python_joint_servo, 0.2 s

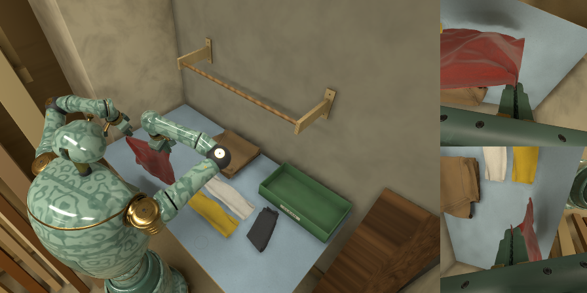R joints 107 26 -72 120 145 -134 54, 385 -74 330, 25 1 -97, -97 1 -25, 2. L joints 114 44 -80 129 136 -121 -67, 397 159 329, 34 0 -94, 23 97 9, 3. Torso joints 349. Base. Camera -227 -674 1158, 62 34 -70, 46 -89 -2
right.servo_j([1.865, 0.452, -1.254, 2.095, 2.531, -2.336, 0.949])
right.gripper.move(0.002)
left.servo_j([1.996, 0.776, -1.394, 2.258, 2.374, -2.113, -1.178])
left.gripper.move(0.003)
torso.move(0.349)
base.move(0.000, 0.000, 0.000)

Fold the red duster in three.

right.servo_j([1.872, 0.453, -1.253, 2.090, 2.539, -2.337, 0.945])
left.servo_j([2.002, 0.771, -1.397, 2.248, 2.384, -2.122, -1.184])
